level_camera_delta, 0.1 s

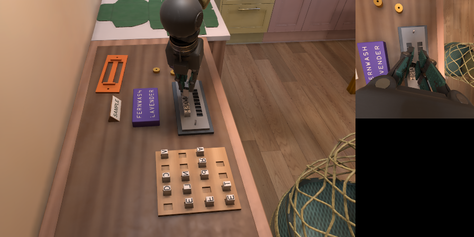R 32 458 619, 10 94 32, 96 -1 -28, 15. Camera 555, 1 70 71, 100 -1 0

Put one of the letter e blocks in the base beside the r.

R492502531501465500495
